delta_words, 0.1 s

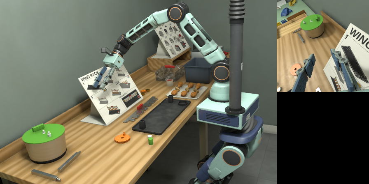R -253 484 1508, -54 67 -51, -68 2 73, 52. Base. Camera 714, -3 34 94, 100 9 0

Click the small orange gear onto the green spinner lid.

R right 0 tipaway 0 B500466495
